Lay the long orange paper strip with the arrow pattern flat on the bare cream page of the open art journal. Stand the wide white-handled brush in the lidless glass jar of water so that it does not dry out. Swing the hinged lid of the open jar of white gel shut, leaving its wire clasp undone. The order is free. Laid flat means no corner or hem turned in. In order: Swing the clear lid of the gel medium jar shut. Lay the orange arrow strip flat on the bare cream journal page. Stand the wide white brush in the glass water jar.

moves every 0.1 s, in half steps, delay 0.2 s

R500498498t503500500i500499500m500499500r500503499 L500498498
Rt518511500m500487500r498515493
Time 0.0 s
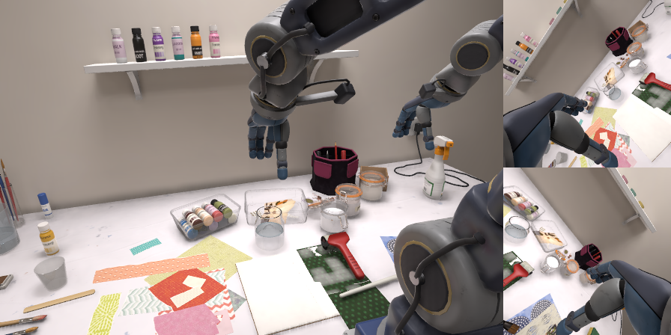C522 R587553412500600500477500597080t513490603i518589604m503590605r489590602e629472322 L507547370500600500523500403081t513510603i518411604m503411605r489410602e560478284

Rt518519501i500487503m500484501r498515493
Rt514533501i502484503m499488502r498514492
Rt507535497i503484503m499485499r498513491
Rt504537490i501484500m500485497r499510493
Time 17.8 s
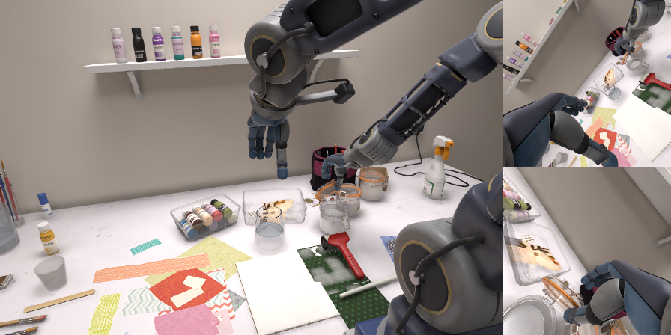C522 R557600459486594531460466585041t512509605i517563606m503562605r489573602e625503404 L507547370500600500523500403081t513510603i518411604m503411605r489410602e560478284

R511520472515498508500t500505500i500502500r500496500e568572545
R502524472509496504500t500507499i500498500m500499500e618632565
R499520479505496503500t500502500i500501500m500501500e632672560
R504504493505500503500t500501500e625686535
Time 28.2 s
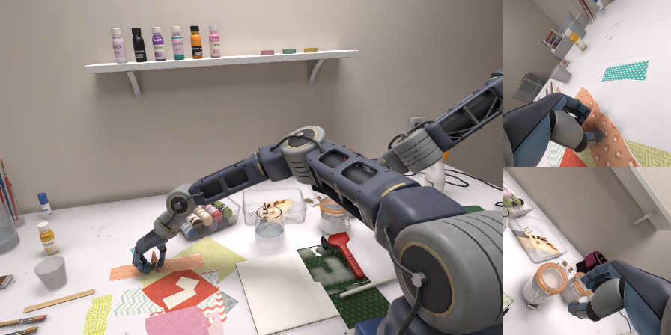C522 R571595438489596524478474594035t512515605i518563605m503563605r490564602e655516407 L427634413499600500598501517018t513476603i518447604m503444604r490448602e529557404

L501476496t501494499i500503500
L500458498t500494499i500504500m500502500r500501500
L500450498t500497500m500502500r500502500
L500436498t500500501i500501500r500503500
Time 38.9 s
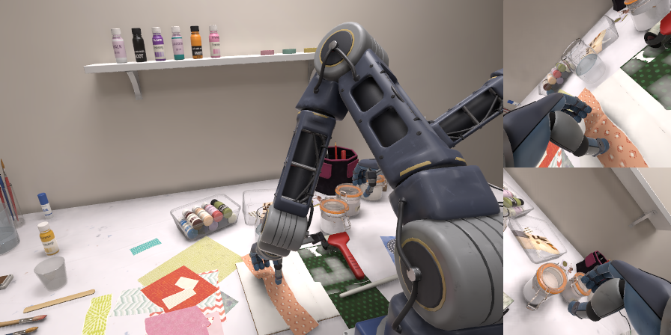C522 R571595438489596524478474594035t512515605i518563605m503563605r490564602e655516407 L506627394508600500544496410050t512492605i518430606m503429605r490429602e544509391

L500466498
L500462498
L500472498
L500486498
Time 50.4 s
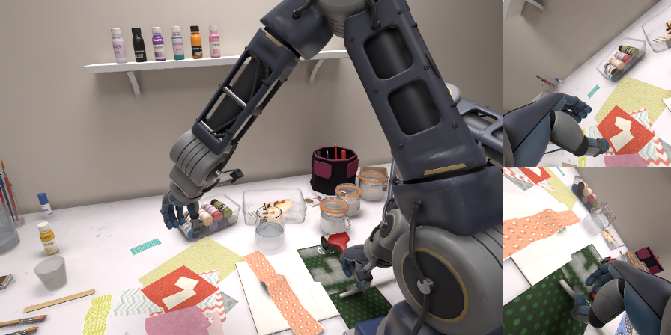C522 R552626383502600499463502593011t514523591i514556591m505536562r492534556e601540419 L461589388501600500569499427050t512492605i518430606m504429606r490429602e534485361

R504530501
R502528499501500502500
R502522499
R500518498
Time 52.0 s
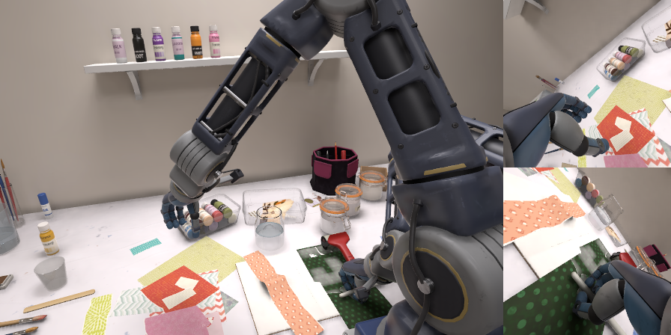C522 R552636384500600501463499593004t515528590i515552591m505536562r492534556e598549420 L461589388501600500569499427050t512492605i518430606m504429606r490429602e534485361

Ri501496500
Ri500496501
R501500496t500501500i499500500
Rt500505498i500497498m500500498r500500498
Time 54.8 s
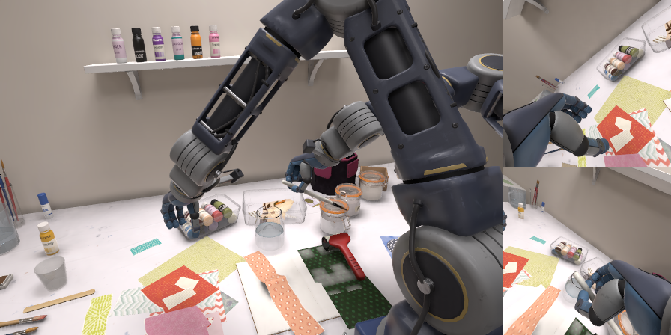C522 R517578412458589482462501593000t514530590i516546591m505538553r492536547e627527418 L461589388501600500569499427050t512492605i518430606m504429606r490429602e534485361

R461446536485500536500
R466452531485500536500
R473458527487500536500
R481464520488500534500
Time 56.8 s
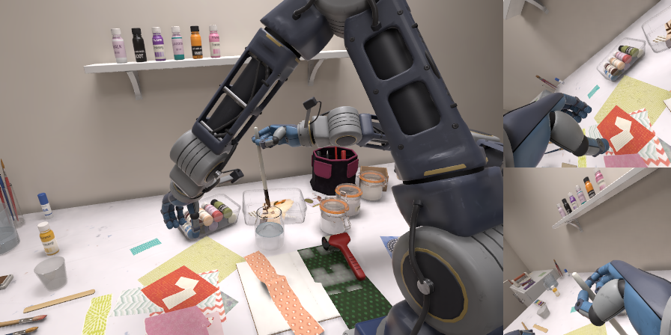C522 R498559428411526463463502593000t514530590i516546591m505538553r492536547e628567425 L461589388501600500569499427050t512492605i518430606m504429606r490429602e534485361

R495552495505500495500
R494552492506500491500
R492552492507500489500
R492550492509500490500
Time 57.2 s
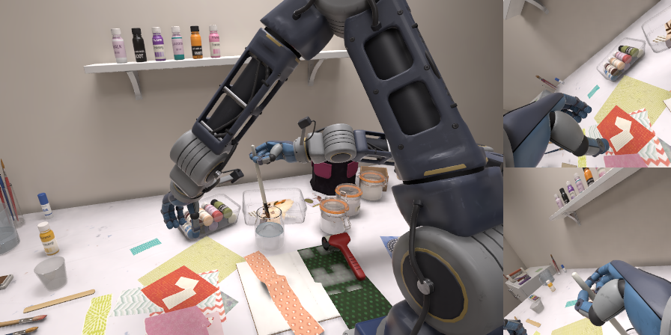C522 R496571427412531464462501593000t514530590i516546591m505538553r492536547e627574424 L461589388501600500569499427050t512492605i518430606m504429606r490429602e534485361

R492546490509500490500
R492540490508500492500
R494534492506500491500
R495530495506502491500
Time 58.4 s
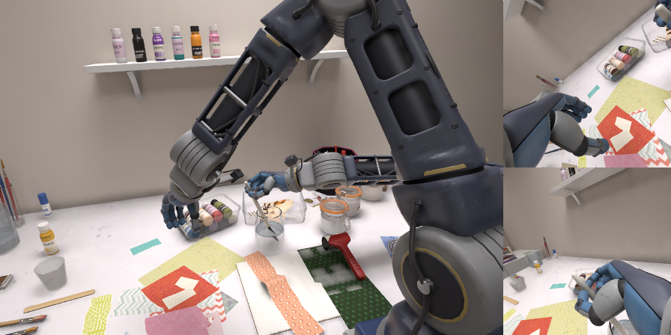C522 R493591424418547469462495593000t514530590i516546591m505538553r492536547e622580423 L461589388501600500569499427050t512492605i518430606m504429606r490429602e534485361

hold
Rt501505498i501495498
Rt500502499i500498499
Rt500499500i500501500
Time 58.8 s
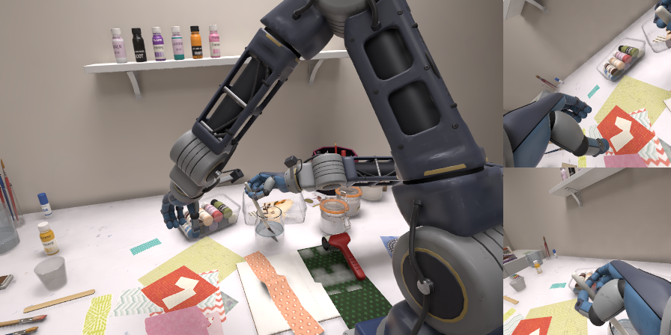C522 R493591424418547469462495593000t514530590i516546591m505538553r492536547e622580423 L461589388501600500569499427050t512492605i518430606m504429606r490429602e534485361

Rt500497500i500503500
Rt500495501i499505499
Rt500489501i499512499m500499504r500499504
Rt500492501i499510500m500499506r500498505
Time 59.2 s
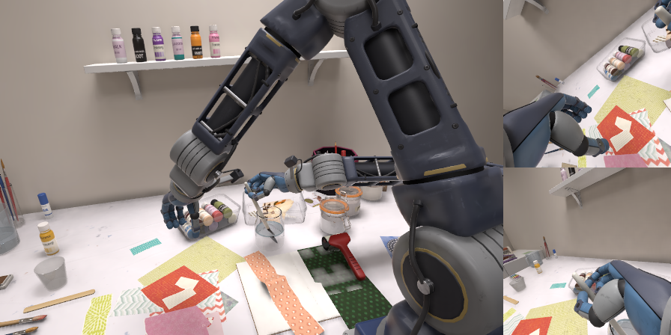C522 R493591424418547469462495593003t514527590i515549591m505538553r492536547e622580423 L461589388501600500569499427050t512492605i518430606m504429606r490429602e534485361

Rt500496500m500499506r500498506
R502496499m500500505r500499505
R516488504m500500504
R529478509
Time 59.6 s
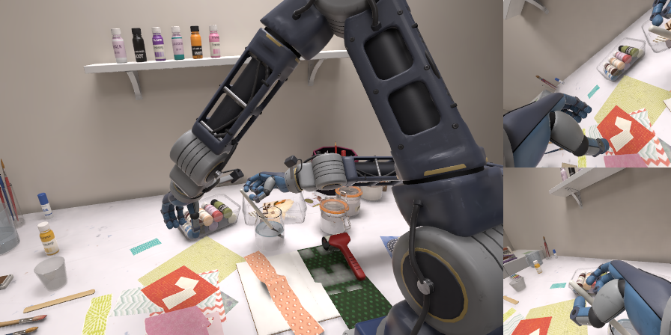C522 R493590425418547469462496593015t514520591i514559591m505536560r492534554e623580423 L461589388501600500569499427050t512492605i518430606m504429606r490429602e534485361

R535474510
R537472511e534464504
R535466510e534460504
R534460512e534460502
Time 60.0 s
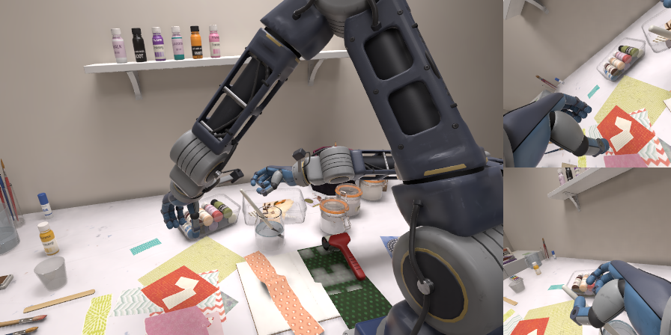C522 R500585427418548469463495593015t514520591i514559591m505536562r492534555e629575424 L461589388501600500569499427050t512492605i518430606m504429606r490429602e534485361

R538446513e537450500
R544430514e544440498
R544422514e545430494
R542422512e541428491
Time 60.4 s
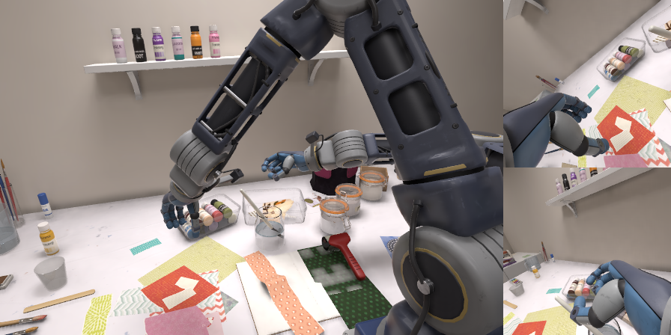C522 R508575430418547469463495593015t514520591i514559591m505536562r492534555e638564424 L461589388501600500569499427050t512492605i518430606m504429606r490429602e534485361

R535434510 L500498498
R525452508
R512474503
hold
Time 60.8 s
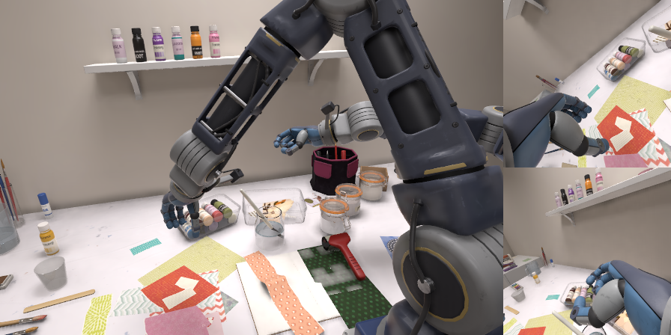C522 R515561433418547469462495593015t514520591i514559591m505536562r492534555e645551422 L461589388501600500569499427050t512492605i518430606m504429606r490429602e534485361

R500498498
hold
hold
hold
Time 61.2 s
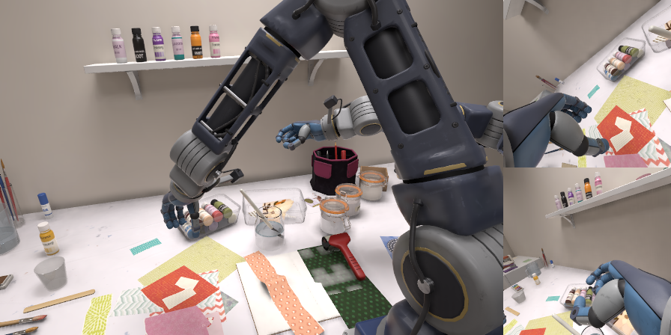C522 R515560433418547469462495593015t514520591i514559591m505536562r492534555e645551422 L461589388501600500569499427050t512492605i518430606m504429606r490429602e534485361

hold
hold
hold
hold
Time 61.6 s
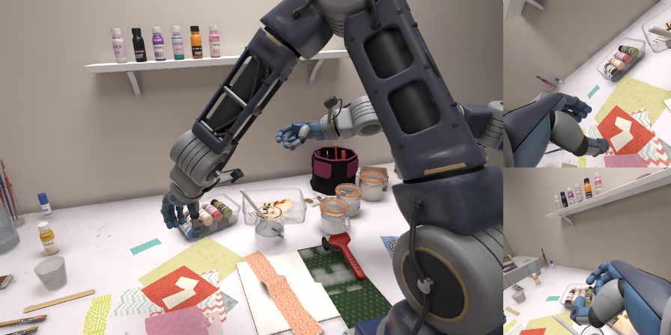C522 R515560433418547469462495593015t514520591i514559591m505536562r492534555e645551422 L461589388501600500569499427050t512492605i518430606m504429606r490429602e534485361

hold
hold
hold
hold
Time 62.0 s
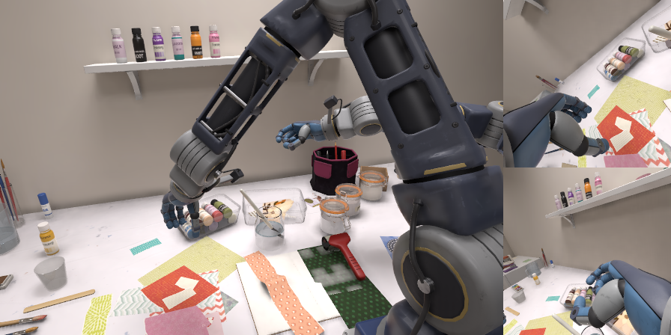C522 R515560433418547469462495593015t514520591i514559591m505536562r492534555e645551422 L461589388501600500569499427050t512492605i518430606m504429606r490429602e534485361

done
